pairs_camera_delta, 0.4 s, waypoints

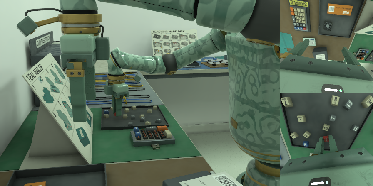R -90 75 1124, -1 96 27, 50 24 -83, 18. L -96 17 502, 0 96 27, -3 -27 96, 110. Base. Camera 408, 0 -96 -27

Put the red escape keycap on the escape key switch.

R: position x=+27 y=-16 z=-78 rotation rx=-0.3 ry=+26.4 rz=+7.3 grip=-5 | L: position x=+0 y=+0 z=+0
